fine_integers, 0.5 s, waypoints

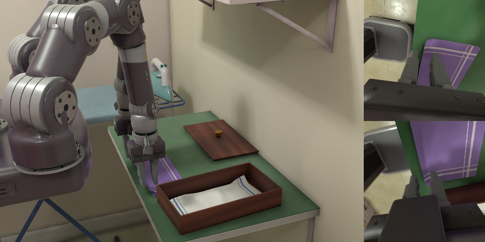R 314 80 38, 0 0 -100, 100 -1 0, 25. L 315 268 40, 0 0 -100, 100 0 0, 25. Base. Camera 60 -976 672, 30 87 -39, 94 -33 -3
31443,7970,3846,22329,22051,-29,2475,31465,26818,3965,22260,22164,52,2459,0,0,0

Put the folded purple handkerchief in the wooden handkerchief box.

31420,7971,1311,22391,22112,-86,2475,31444,26707,1224,22350,22087,-16,2459,1,0,0
